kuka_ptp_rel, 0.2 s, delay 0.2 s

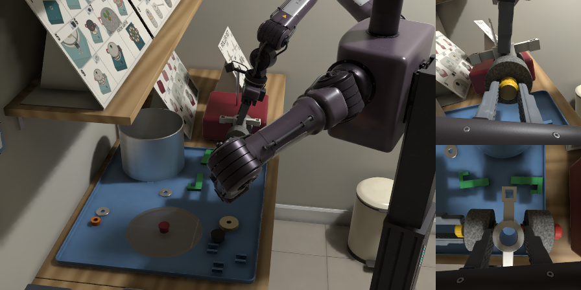R joints 119 20 -121 114 -50 2 -24, 456 -6 196, 23 20 -95, 46 -88 -7, 41. L joints 61 67 -117 111 28 27 -143, 422 82 151, 38 -92 -8, -89 -34 -31, 25. Torso joints 826. Base. Camera -269 1296 1008, 45 -72 -52, -85 -53 1

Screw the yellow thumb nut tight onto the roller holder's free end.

R: GRIP(31.5)
L: PTP_REL {A1 0.02, A2 0.08, A3 0.00, A4 0.01, A5 -0.03, A6 0.07, A7 0.03}
L: GRIP(39.7)
